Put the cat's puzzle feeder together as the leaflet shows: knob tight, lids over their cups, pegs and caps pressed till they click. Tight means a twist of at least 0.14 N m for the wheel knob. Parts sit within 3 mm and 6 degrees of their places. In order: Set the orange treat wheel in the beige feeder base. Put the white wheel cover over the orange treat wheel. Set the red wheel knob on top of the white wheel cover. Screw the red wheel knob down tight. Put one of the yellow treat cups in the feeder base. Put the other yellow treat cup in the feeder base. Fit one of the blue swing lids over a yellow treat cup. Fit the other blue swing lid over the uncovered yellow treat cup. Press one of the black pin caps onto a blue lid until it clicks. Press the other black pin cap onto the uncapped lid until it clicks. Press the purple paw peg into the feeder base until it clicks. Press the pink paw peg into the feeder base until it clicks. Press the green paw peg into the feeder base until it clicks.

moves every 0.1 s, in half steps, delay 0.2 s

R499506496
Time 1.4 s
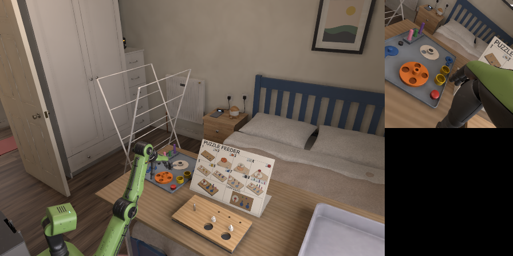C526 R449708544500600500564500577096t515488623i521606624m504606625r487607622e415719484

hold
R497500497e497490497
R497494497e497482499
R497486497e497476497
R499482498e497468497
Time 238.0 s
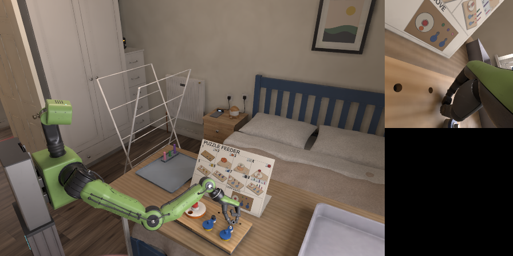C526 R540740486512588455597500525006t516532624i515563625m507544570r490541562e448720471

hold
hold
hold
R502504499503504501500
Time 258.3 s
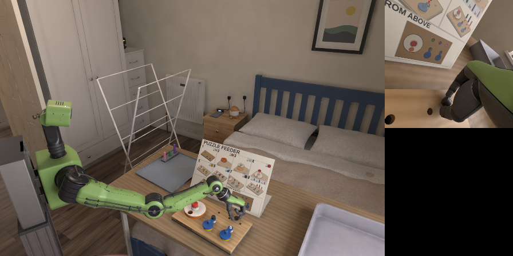C526 R545740492506597476597500524010t515529625i516565625m506544574r490540567e449708478

R498502501496494499500
R499502503490488497500
R499502503486482496500
R497504503483478493500
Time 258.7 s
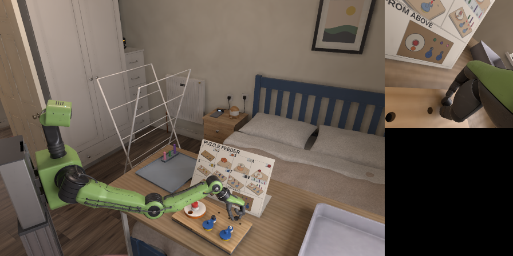C526 R544740492507596474596500527010t515529625i516565625m506544574r490540567e449708478

R498504505480474492500
R497504503480474492500
R497504503480476490500
R497506503481476488500
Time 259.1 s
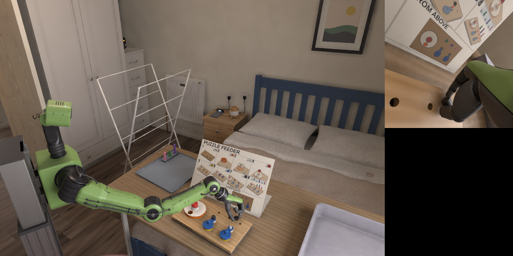C526 R544740492518591464590500544010t515529625i516565625m506544574r490540567e447712477

R497504503481476488500
R494504502480476486500
R496504501480478486500
R496506501483480487500
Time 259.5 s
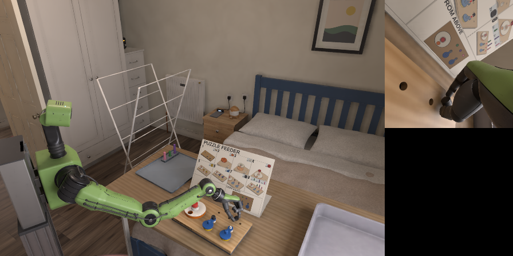C526 R544740493534583455580500560010t515529625i516565625m506544574r490540567e444719476

R497504503486484486500
R499504503490488491500
R500504500494494494500
R501504502499500498500
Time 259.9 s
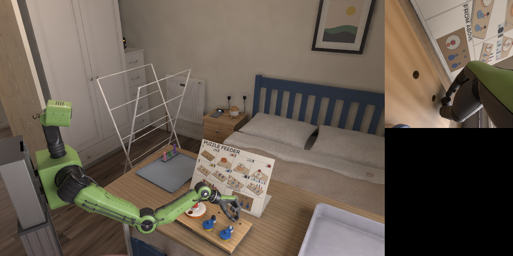C526 R544740493549573451571500570010t515529625i516565625m506544574r490540567e440725473

R501502502503504503500
R501500502507510508500
R503500501513514512500
R503500501515516512500
